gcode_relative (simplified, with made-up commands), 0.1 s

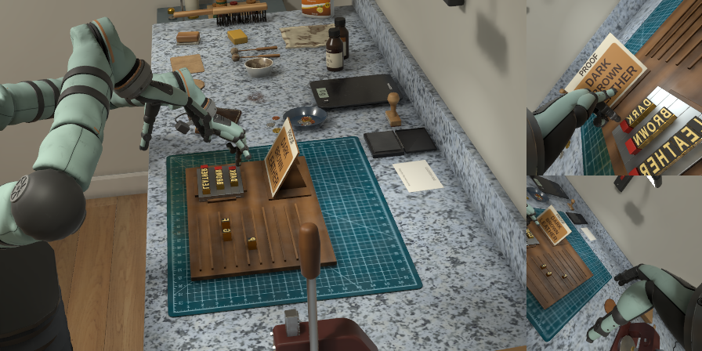R 419 -206 326, 0 0 -100, 100 0 0, 81, tips 13 -10 103, 18 89 104, 3 90 105. L 585 181 55, -1 0 -100, -99 17 1, 0, tips 41 -74 76, 12 -52 107, 5 -37 63. Base. Camera 260 -1457 952, 20 85 -49, 96 -27 -6

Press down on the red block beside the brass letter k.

T2 G91 G1 X-0.1 Y0.9 Z-3.4
